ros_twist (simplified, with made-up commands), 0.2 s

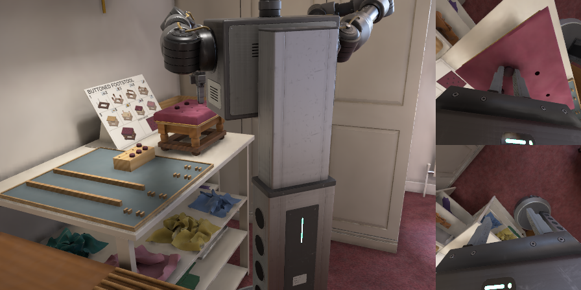R 429 -399 253, 0 0 -100, -93 -36 0, 75. L 640 47 188, 0 0 -100, -100 1 0, 21. Base. Camera -1024 529 575, 89 -30 -33, -33 -94 -3

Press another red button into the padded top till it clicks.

right_twist: {linear: {x: 0.000, y: 0.000, z: 0.000}, angular: {x: 0.00, y: 0.00, z: 0.00}}
right_gripper: {position: 0.075}
left_twist: {linear: {x: 0.003, y: -0.001, z: 0.015}, angular: {x: 0.00, y: 0.01, z: 0.00}}
left_gripper: {position: 0.011}
cmd_vel: {linear: {x: 0.000, y: 0.000}, angular: {z: 0.00}}
